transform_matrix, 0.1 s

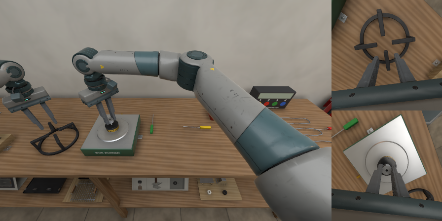R 623 110 123, -1 -1 -100, -61 79 0, 23. L 706 400 87, 0 0 -100, -50 87 0, 42. Base. Head -15 40. Camera 139 -19 546, 74 -19 -65, -25 -97 0
right matrix: -0.795 -0.607 -0.005 0.623 -0.607 0.795 -0.005 0.110 0.007 -0.001 -1.000 0.123; gripper: 0.023
left matrix: -0.866 -0.500 -0.003 0.706 -0.500 0.866 0.001 0.400 0.003 0.002 -1.000 0.087; gripper: 0.042
base: 0.000 0.000 0.000
head: -0.255 0.702

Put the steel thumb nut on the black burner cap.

right matrix: -0.795 -0.607 -0.005 0.623 -0.607 0.795 -0.006 0.111 0.008 -0.001 -1.000 0.122; gripper: 0.019
left matrix: -0.866 -0.500 -0.003 0.706 -0.500 0.866 0.001 0.399 0.002 0.003 -1.000 0.087
head: -0.254 0.701
